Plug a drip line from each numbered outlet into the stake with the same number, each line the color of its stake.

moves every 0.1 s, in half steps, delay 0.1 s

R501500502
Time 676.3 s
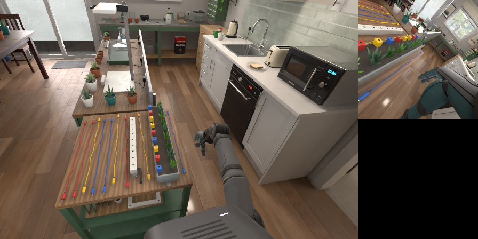C539 R533660395500600500474500597081t513490603i518589604m503590605e546622293

R501496502
R501490502e500490500
R500478500e500478500
R500466500e500464500
R501456502e500456500
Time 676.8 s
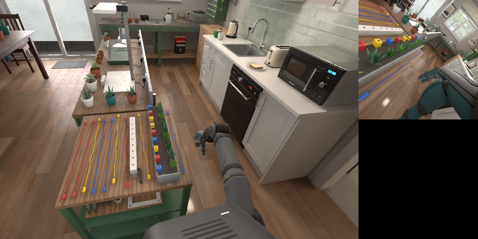C539 R533658395500600500474500597081t513490603i518589604m503590605e546620293

R501446502e500452500
R501440502e499450503
R500442500e500450500
R501448502e500450500
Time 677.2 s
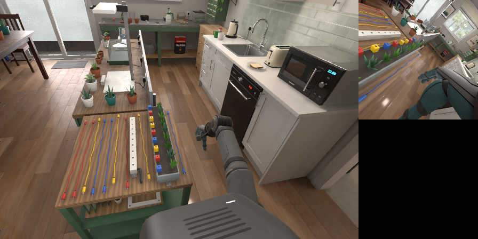C539 R533649395500600500474500597081t513490603i518589604m503590605e546612293

R501450502e500450500
R501450502e500450500
R500448500e500450500
R500450500e500450500
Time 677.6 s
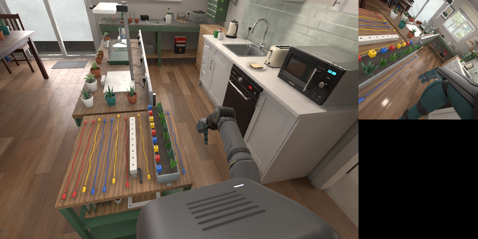C539 R533640395500600500474500597081t513490603i518589604m503590605e546603293

R501452502e500450500
R501450502e500450500
R501452502e500450500
R499450503e500450500
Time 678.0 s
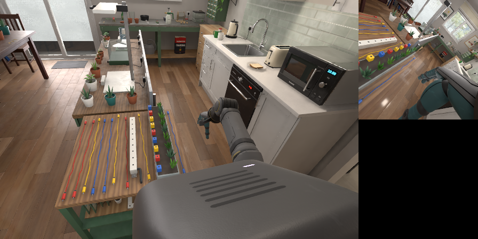C539 R533631395500600500474500597081t513490603i518589604m503590605e546594293

R499450503e500450500
R501450502e500450500
R501452502e500450500
R500450500e500450500
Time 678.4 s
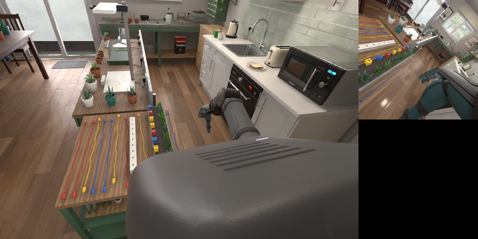C539 R533622395500600500474500597081t513490603i518589604m503590605e546585293

R500450500e500450500
R500450500e500450500
R501450502e500450500
R501450502e500450500
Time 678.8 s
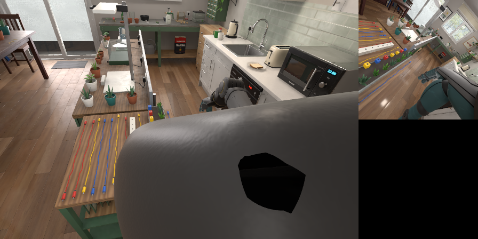C539 R533613395500600500474500597081t513490603i518589604m503590605e546577293

R501452502e500450500
R501458502e500450500
R501468502e500456500
R501480502e500470500
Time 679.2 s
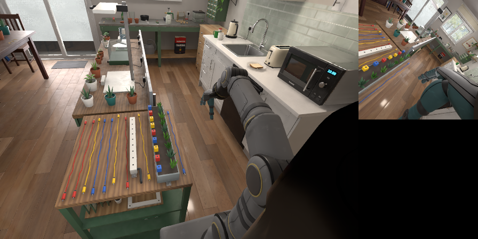C539 R533605395500600500474500597081t513490603i518589604m503590605e546568293

hold
hold
hold
hold
B499502498
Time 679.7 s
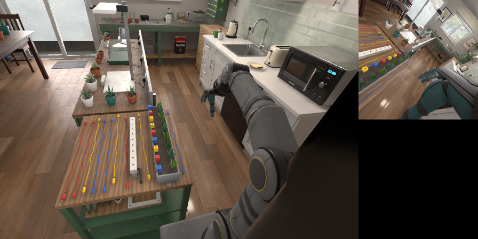C539 R533602395500600500474500597081t513490603i518589604m503590605e546564293

B497505495
B493509491
B490513486
B488517482
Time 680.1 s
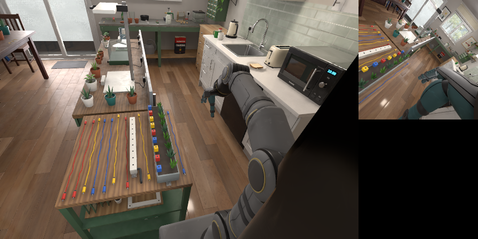C539 R534602394500600500476500597081t513490603i518589604m503590605e544564291

B486521478
R498500501 B483524474
B480528470
B478532466
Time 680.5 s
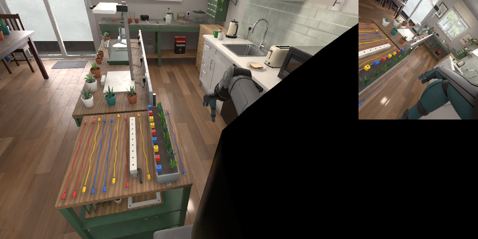C539 R534602387500600500482500598081t513490603i518589604m503590605e538564284

B476536463
B474539459
B472542456
B470545453
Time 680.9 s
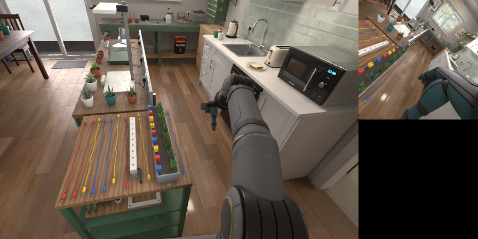C539 R534602374500600500492500600081t513490603i518589604m503590605e527564272

B468548450
B466551447
B465554444
B464556442
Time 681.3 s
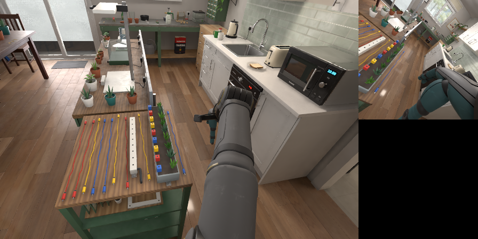C539 R531602358500600500507500600081t513490603i518589604m503590605e510564257

B463558440
B461560438
B460561436
B460562435
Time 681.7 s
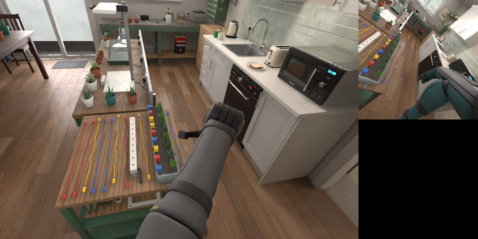C539 R525602339500600500524500597081t513490603i518589604m503590605e486564244

B460564434
B459565434
B458565433
B458565432
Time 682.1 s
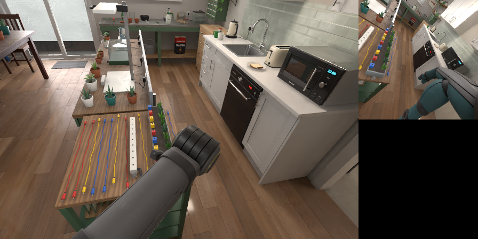C539 R514602320500600500543500590081t513490603i518589604m503590605e458564234

B458566432
B458566433
B458565433
B459564434
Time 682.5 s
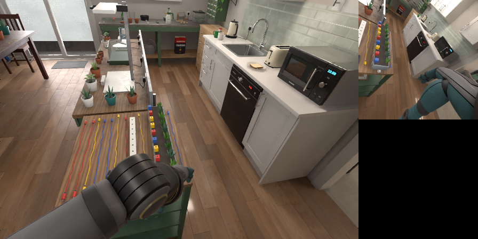C539 R499602302500600500560500580081t513490603i518589604m503590605e427564229

B460563435
B461561436
B461560437
B462558439
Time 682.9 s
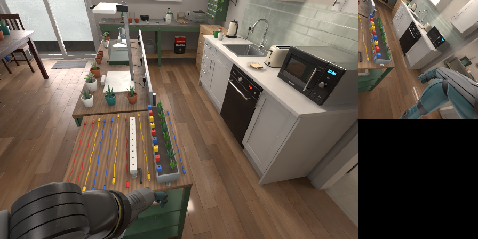C539 R482602289500600500574500567081t513490603i518589604m503590605e398564231

B463557442
B465554444
B466552446
B468549449
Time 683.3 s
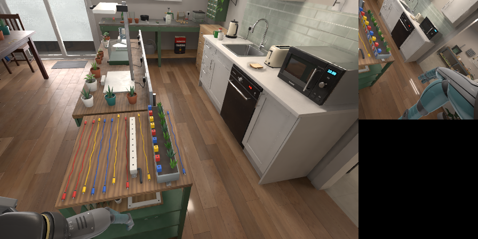C539 R465602279500600500584500554081t513490603i518589604m503590605e371564237

B469546452
B471543455
B473540458
B476537462
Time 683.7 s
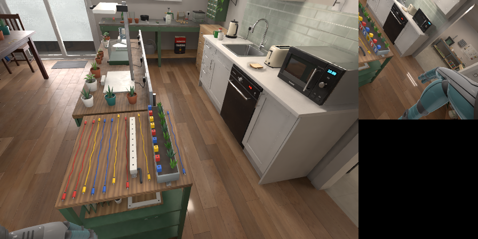C539 R449602274500600500591500541081t513490603i518589604m503590605e351564245

B478533465
B480529469
B482525473
B485522477
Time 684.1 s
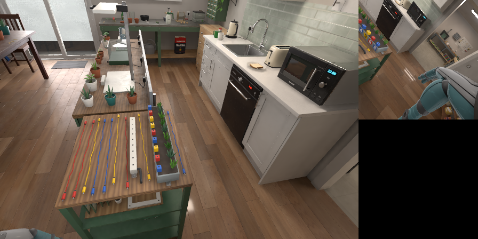C539 R438602272500600500595500531081t513490603i518589604m503590605e337564253

B487518481
B490514485
B493510489
B496506493
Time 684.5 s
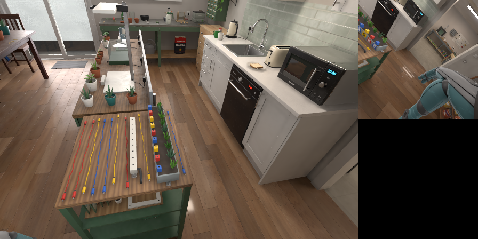C539 R431602271500600500597500525081t513490603i518589604m503590605e329564258

B498503497
B500505500
B500511501
B501520500
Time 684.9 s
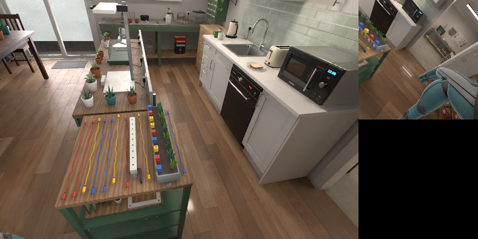C539 R430602271500600500597500524081t513490603i518589604m503590605e328564260

B501528500
B501536500
B501543500
B501549499
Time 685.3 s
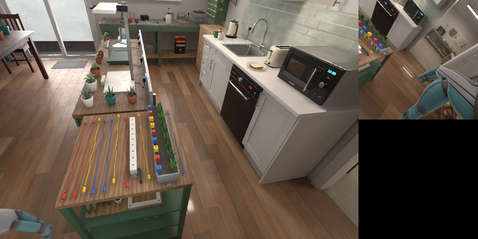C539 R428602281500600500597500524081t513490603i518589604m503590605e325564271

B501555499
B501560500
B502564500
B502568500
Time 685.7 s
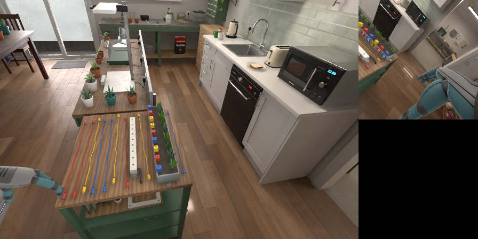C539 R423602303500600500597500524081t513490603i518589604m503590605e320564293

B502571499
B501573500
B501574500
B502574500
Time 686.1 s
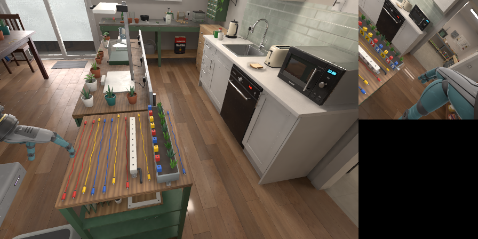C539 R416602332500600500597500524081t513490603i518589604m503590605e314564322

B502573499
B502571499
B501568500
B501565500
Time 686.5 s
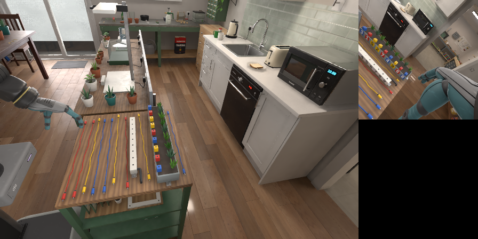C539 R409602362500600500597500524081t513490603i518589604m503590605e307564352

B502560500
B502555499
B501549500
B501543500
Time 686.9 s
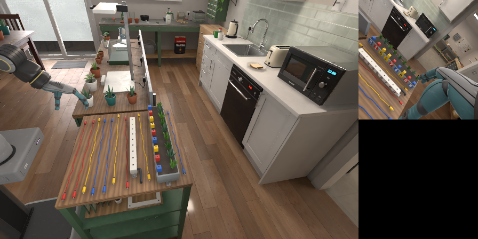C539 R404602388500600500597500524081t513490603i518589604m503590605e302564377

B501536500
B501529499
B500521500
B500513500
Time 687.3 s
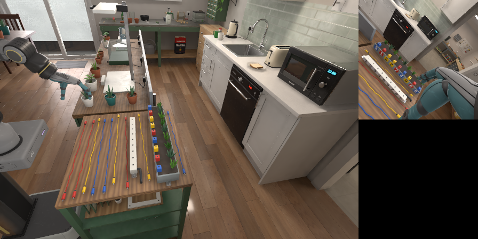C539 R400602403500600500597500524081t513490603i518589604m503590605e298564392

hold
hold
B500500500
Rm500499500
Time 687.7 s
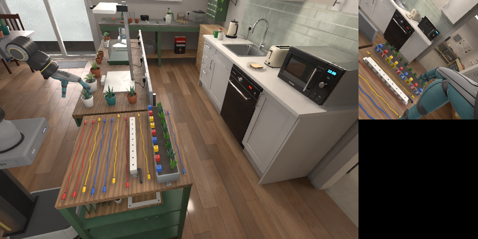C539 R400602406500600500597500524081t513490603i518589604m503590605e297564396

Ri498500500m500484499
Ri496500500m500463488
Ri496500500m501453468
Ri497500500m502465463
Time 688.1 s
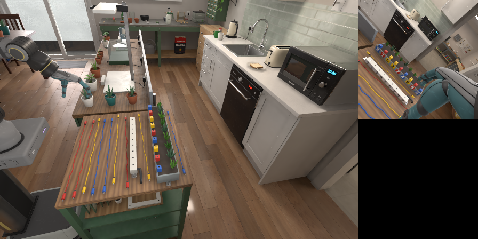C539 R400602406500600500597500524078t513490603i516589604m503571603e297564396

hold
hold
Rm500498494
Rm500500495
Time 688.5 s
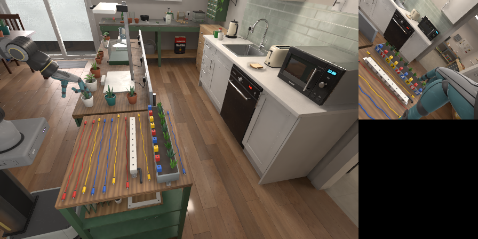C539 R400602406500600500597500524061t513489603i513589604m505537567e297564396

R510508493497500499500t500506501i500495501m500500497
R524522481492500498500t500509500i500490498
R541546467489500498500t500512495i500487493
R553570457486500497500t500513488i500487486
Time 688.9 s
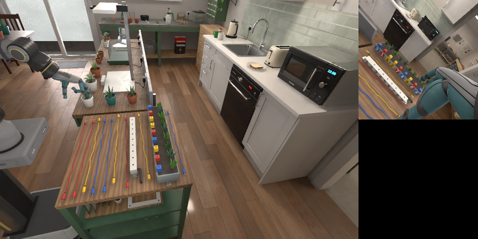C539 R401603405501600498597500524052t513495604i513583605m505536563e298564396

R559588452485500496500t500511487i500489489
R561596451485500496500t500511491i500490494
R559598452485500496500t501511496i501490499
R559600452488500496500t501510499i501495500
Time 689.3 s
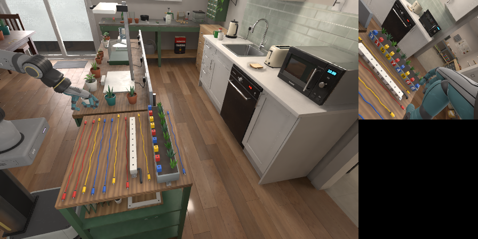C539 R411617397502599489597500524029t513510592i513566592m505536563e307565397

R557600452488500496500t501504500i501495500
R557600452488500496500t500501500i500496500
R555600453488500496500
R556602455488500496500t500501500i500498500
